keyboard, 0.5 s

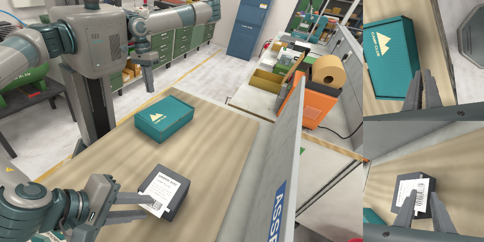R -37 484 224, 67 64 37, -34 71 -62, 30. L -89 457 749, 21 97 -16, -76 26 59, 7. Base. Camera 584, 8 64 76, 99 -12 0

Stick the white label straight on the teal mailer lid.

R> d4 r15 w6 x27 L> z2
